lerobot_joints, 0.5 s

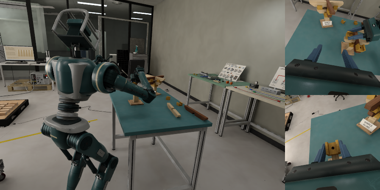R joints 58 30 -45 95 -120 65 2, 603 -67 981, 55 55 -63, 71 -71 0, 40. L joints 52 24 -22 103 -122 87 -5, 568 110 1052, 54 -57 -62, -73 -68 0, 66. Torso joints 349. Base. Camera -681 -836 1325, 84 45 -30, 48 -88 5
{"right_j1.pos": 57.6, "right_j2.pos": 29.8, "right_j3.pos": -45.3, "right_j4.pos": 95.0, "right_j5.pos": -120.4, "right_j6.pos": 65.2, "right_j7.pos": 2.1, "right_grip.pos": 36, "left_j1.pos": 52.1, "left_j2.pos": 24.4, "left_j3.pos": -21.9, "left_j4.pos": 103.3, "left_j5.pos": -121.6, "left_j6.pos": 86.8, "left_j7.pos": -4.6, "left_grip.pos": 60, "t1.pos": 349.0, "forward.pos": 0.0, "left.pos": 0.0, "turn_left.pos": 0.0}

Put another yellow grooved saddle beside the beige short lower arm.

{"right_j1.pos": 56.4, "right_j2.pos": 30.0, "right_j3.pos": -45.6, "right_j4.pos": 95.0, "right_j5.pos": -120.8, "right_j6.pos": 64.1, "right_j7.pos": 1.7, "right_grip.pos": 27, "left_j1.pos": 52.1, "left_j2.pos": 24.4, "left_j3.pos": -21.9, "left_j4.pos": 103.3, "left_j5.pos": -121.6, "left_j6.pos": 86.8, "left_j7.pos": -4.6, "left_grip.pos": 60, "t1.pos": 349.0, "forward.pos": 0.0, "left.pos": -0.1, "turn_left.pos": 0.0}
